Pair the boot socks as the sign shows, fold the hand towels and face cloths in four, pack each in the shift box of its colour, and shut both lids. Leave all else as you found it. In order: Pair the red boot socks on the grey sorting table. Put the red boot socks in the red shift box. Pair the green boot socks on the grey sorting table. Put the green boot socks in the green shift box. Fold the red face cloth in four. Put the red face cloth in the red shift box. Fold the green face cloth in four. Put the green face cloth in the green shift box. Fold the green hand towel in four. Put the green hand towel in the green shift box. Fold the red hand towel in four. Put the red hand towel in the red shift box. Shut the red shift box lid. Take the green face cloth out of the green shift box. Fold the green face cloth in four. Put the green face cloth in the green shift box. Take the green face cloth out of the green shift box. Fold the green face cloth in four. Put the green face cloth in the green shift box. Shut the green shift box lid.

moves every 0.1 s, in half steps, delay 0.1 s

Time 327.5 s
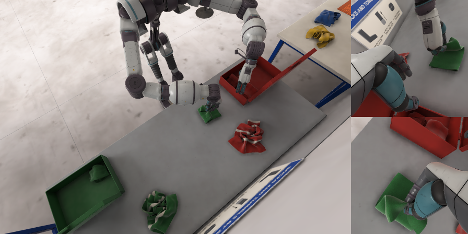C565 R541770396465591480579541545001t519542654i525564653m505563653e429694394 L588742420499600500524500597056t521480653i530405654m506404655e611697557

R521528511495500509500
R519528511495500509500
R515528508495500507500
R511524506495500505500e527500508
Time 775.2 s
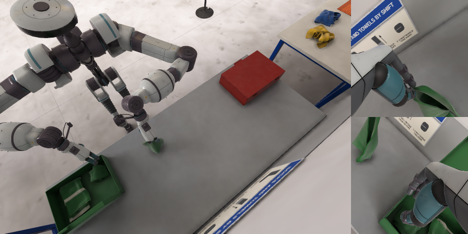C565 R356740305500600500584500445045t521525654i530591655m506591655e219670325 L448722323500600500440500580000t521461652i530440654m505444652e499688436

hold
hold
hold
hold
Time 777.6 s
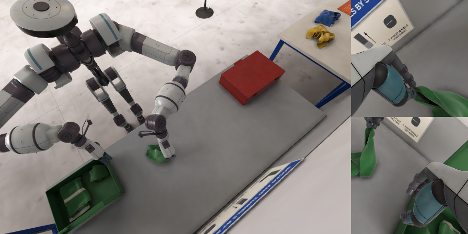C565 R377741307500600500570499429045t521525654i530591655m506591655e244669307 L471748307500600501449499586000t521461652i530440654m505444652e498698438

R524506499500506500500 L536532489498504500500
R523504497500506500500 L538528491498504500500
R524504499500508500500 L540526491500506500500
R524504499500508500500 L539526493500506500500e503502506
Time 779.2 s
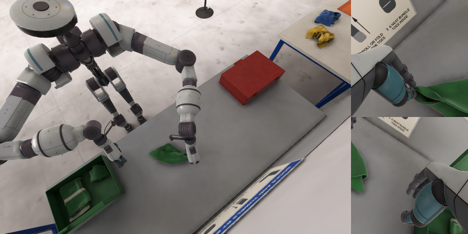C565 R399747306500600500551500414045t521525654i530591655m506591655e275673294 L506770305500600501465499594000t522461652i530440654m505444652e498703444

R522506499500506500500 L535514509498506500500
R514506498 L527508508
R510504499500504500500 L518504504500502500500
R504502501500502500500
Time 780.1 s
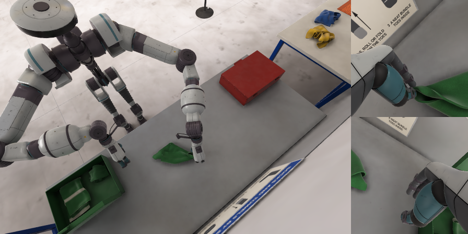C565 R403748306500600500548500412045t521525654i530591655m506591655e282673293 L512772307500600500468500595000t522461652i530440654m505444652e499703446

R552508521505484505500e549496492 L498492500
R561512526507482505500e562500492 L496492501500502502500
R569510527509480505500e568500493 L496488499500504502500
R569512527509480505500e567504495 L496492501
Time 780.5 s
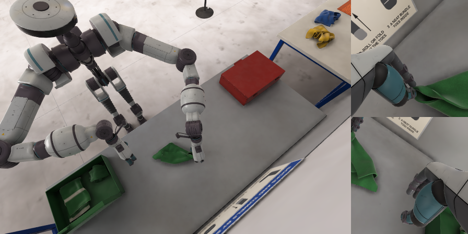C565 R414750311496600505558506419045t521525654i530591655m506591655e295673292 L511770307500600500470500595000t522461652i530440654m505444652e499702446

R569512525507480505500e565504496 L496488499500502500500
R567516525507480505500e566506501 L494488499500504500500
R567518525507482505500e568508503 L496488499
R567520525506486503500e570510505 L496490501
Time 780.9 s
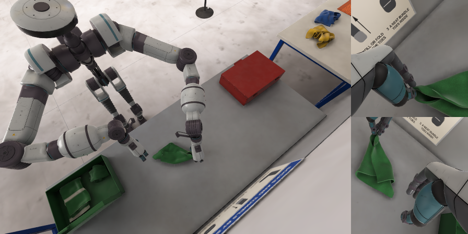C565 R429753317490599510569514429045t521525654i530591655m506591655e310674292 L510768307500600500472500596000t522461652i530440654m505444652e499701446

R565524525506488503500e570514507 L496494501500502500500
R568524523504490503500e569514509 L498490500
R566526523504490503500e571514511 L500488500500502500500
R564528523503490504500 L498492502
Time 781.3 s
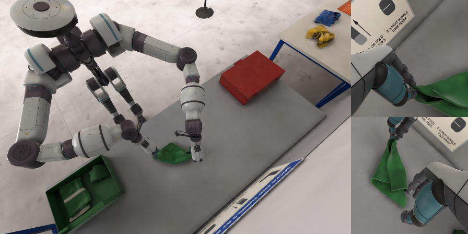C565 R445759323485598512575520437045t521525654i530591655m506591655e325677294 L509766307500600500473500596000t522461652i530440654m505444652e500700447

R564528521503488504500 L498492502500502500500
R564528521504488503500 L498490500
R556530519504490503500 L498492500500502502500
R548528516504492503500e550514519 L498494500
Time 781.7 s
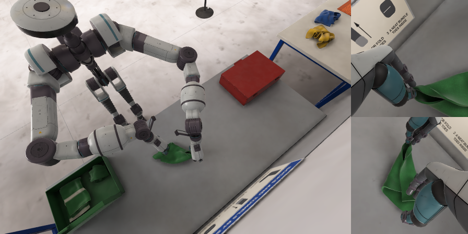C565 R456765327480597514579524443045t521525654i530591655m506591655e339681298 L509764307500600500474500597000t522461652i530440654m505444652e500700447

R537520511502494500500 L500494502500502500500
R525514507500496500500
R510510503 L498500502
hold
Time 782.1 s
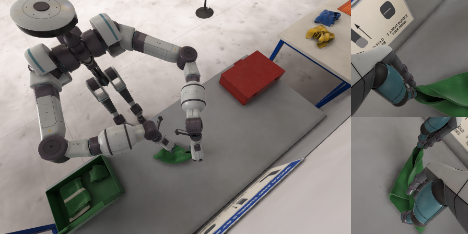C565 R463769329478596514580526447045t521525654i530591655m506591655e346683300 L509764308499600500475500597000t522461652i530440654m505444652e500699447

hold
hold
hold
R510500501
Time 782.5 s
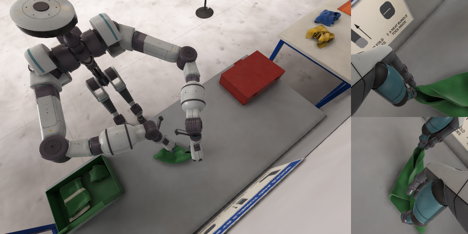C565 R463769329478597514580526446045t521525654i530591655m506591655e345683300 L509763308499600500475500597000t522461652i530440654m505444652e500699447

R518502502
R526504503
R532506504
R534508504
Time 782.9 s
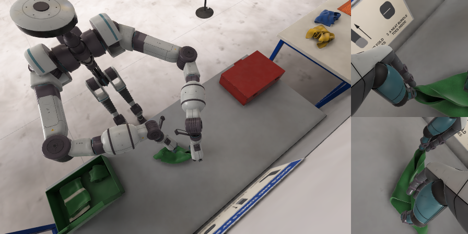C565 R467770330478597514580526446045t521525654i530591655m506591655e350684302 L509763308499600500475500597000t522461652i530440654m505444652e500699447

R534512504
R532516504e528506514
R528520504500500498500e526508514
R524524503
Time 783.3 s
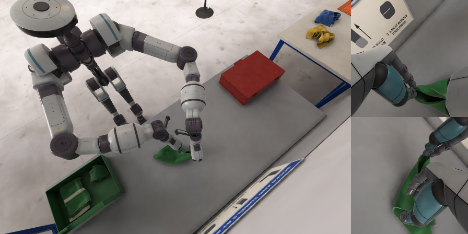C565 R474772331478597514580526446045t521525654i530591655m506591655e356686305 L509763308499600500475500597000t522461652i530440654m505444652e500699447

R520528501
R516532498
R513528496
R500520486500502500500
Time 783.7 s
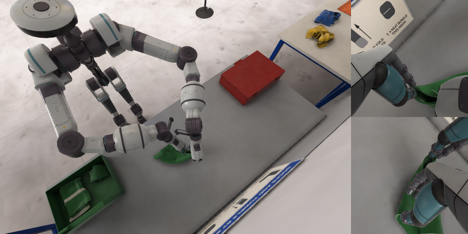C565 R479779331478597514581526447045t521525654i530591655m506591655e360690308 L509763308499600500475500597000t522461652i530440654m505444652e500699447

R485510476500504500500
R478504471500504500500
R476502471500504498500e476494487
R478502471500504500500
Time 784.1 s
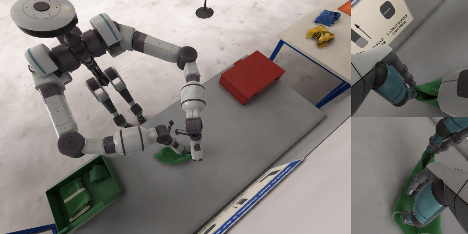C565 R476781326479597515579526445045t521525654i530591655m506591655e356691306 L509763308499600500475500597000t522461652i530440654m505444652e500699447

R480500469500506500500
R484500472500506500500
R484500470500506500500
R482498467500506500500
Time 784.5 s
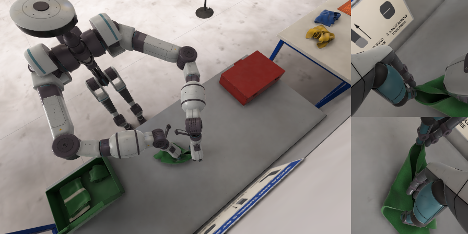C565 R472781319480597516577526442045t521525654i530591655m506591655e351690304 L509764308499600500475500597000t522461652i530440654m505444652e500699447

R482502467500506500500
R484500468500506500500e485494492
R484500468500506500500e487492492
R486500468500506500500
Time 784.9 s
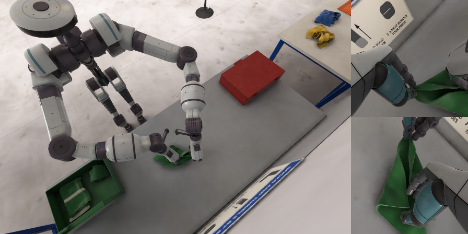C565 R468780312481597517574526438045t521525654i530591655m506591655e348689302 L509763308499600500475500597000t522461652i530440654m505444652e500699447

R486502468500506500500m499500499
R486500466500506502500
R487500464500506502500
R488500466500506500500
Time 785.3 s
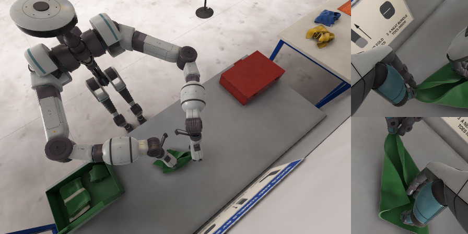C565 R466780305481597518572526435045t521525654i530591655m506591654e345690301 L509763308499600500475500597000t522461652i530440654m505444652e500699447

R486500466500506500500
R486500466500506500500
R486500466500508500500m500500501e489494494
R486502466500508500500e491494495
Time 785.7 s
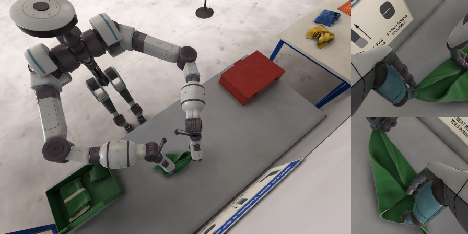C565 R463780298482597519569526432045t521525654i530591655m506590654e342689300 L508763308499600500475500597000t522461652i530440654m505444652e500699447

R487500464500508500500
R486502466500506502500
R486502466500506502500
R486502466500508500500
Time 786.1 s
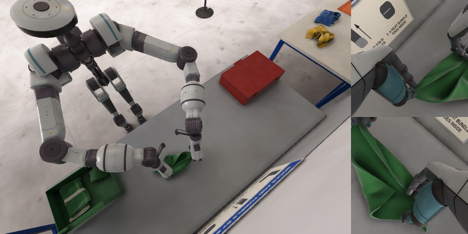C565 R460780291483597519565526429044t521525654i530590655m506590655e340689299 L509763308499600500475500597000t522461652i530440654m505444652e500699447

R486500466500508500500
R486498466500508500500
R488498468500508500500
R486498468500508500500e492492497
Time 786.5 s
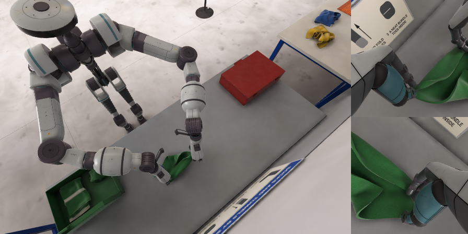C565 R457780284484597521561526425045t521525654i530591655m506591655e337689298 L509763308499600500475500597000t522461652i530440654m505444652e500699447

R484496470500508500500
R481488475498508500500
R478484481500508500500
R480476485500508500500
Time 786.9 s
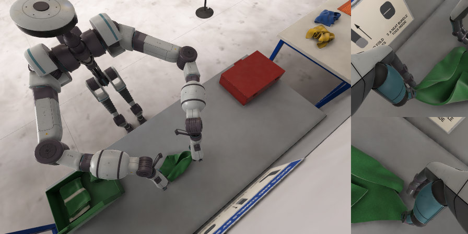C565 R454779278485597521556526422045t521525654i530591655m506591655e334688297 L509763308499600500475500597000t522461652i530440654m505444652e500699447

R485470488500506500500
R489472492500504500500
R493474493500504500500
R495482495
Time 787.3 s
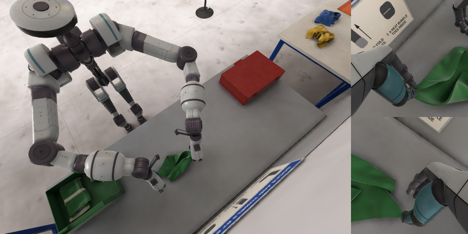C565 R451773275487597522553526419045t521525654i530591655m506591655e331685296 L509763308499600500475500597000t522461652i530440654m505444652e500699447

R496486497500502502500
hold
hold
hold
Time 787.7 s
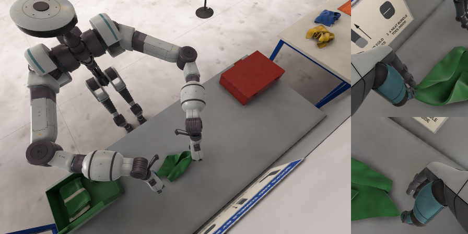C565 R450770275486597522552526418045t521525654i530591655m506591655e331684296 L509763308499600500475500597000t522461652i530440654m505444652e500699447

R507500509498500498500t500503500i500498500m500498500e502492498
R514500520495498495500t500506500i500495500m500494500
R520500529489496492500i500495500
R526498534485496492500t500506500i500495500m500494500
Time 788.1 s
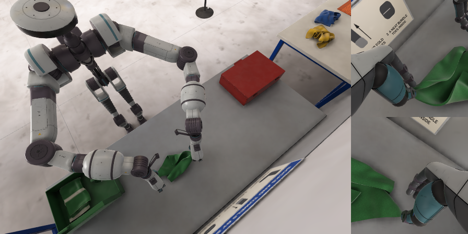C565 R452771277488597519553522418038t521529654i530588655m506587655e331683295 L509764308499600500475500597000t522461652i530440654m505444652e500700447

R530502536485496490500t500505500i500495500m500494500
R532506534485496490500t500505500i500495500m500494500
R533512528485496490500t500505500i500495500m500494500e519506507
R533516527485496490500t500505500i500494500m500494500
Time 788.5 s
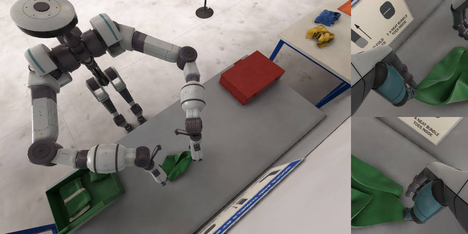C565 R459771284495600508557509418025t521535654i530582655m506580655e334684296 L509763308499600500475500597000t522461652i530440654m505444652e500699447

R529522524485496490500t500505500i500495500m500494500
R525530523485496490500t500505500i500494500m500494500 L500502500
R516532514489498492500t500505500i500494500m500494500
R509532505493500495500t500505500i500494500m500494500
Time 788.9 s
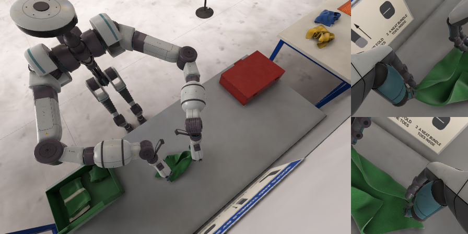C565 R465776289502600497559497420012t521541654i530575655m506573655e337689298 L509763308499600500475500597000t522461652i530440654m505444652e500699447

R504528501t500506500i500494500m500494500
R500520500498500498500t500506500i500494500m500494500e504508503
R500508500t500506500i500494500m500494500
Rt500506499i500493499m500494499
